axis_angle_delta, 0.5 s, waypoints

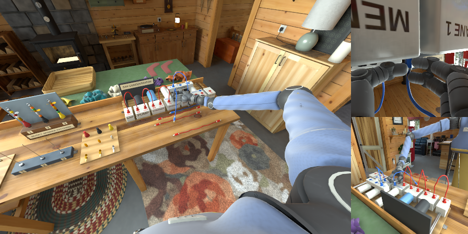R 1002 -256 108, 76 62 -19, -61 78 10, 2, tips 0 -14 160, 15 13 162, -15 8 158. Base. Head -16 46. Camera 118 -15 761, 67 -20 -71, -28 -96 0

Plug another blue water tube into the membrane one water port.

position: -0.2 0.1 -1.8; rotation: 0.12 0.99 -0.10 0.4; gripper: 0.0; thumb: 0.0 2.3 -1.6; index: 0.0 -2.3 -1.3; middle: 0.0 -1.3 -0.9
base: 0.0 0.0 0.0
